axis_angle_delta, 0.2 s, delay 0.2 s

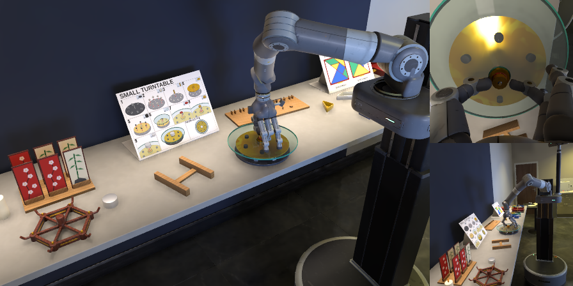R 282 -426 78, 2 6 -100, 11 99 6, 33, tips 0 -31 158, 30 98 174, 0 26 160, -30 98 174. Base. Camera 1102 822 972, -37 -77 -53, -89 45 -4

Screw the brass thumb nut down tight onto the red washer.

position: -0.2 -0.1 0.0; rotation: -0.01 0.01 1.00 49.6; gripper: 3.4; thumb: 0.0 0.1 0.0; index: 0.0 2.5 -1.5; middle: 0.0 0.3 0.0; ring: 0.0 2.6 -1.7
base: 0.0 0.0 0.0
